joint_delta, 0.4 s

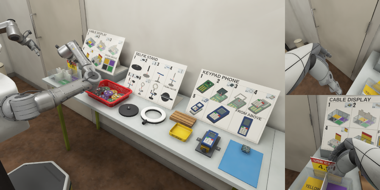R joints 85 19 -47 83 -135 76 -93, 657 213 123, 11 55 -83, 99 -5 10, 16, tips 16 35 134, 26 67 135, 7 67 135, -11 43 71. L joints 138 110 -113 120 -105 81 -74, 516 433 195, 44 -24 -87, -47 -88 0, 72, tips 9 9 134, 18 -111 135, 6 -48 84, -11 -43 71. Torso joints 534. Base. Camera -169 -1055 705, 70 48 -52, 59 -80 5

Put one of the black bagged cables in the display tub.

R510505506499511507496499t500500500i500499500m500500500r500500500 L500500500500500500500493t501495500i498507500m501500497r500500500 B500500500
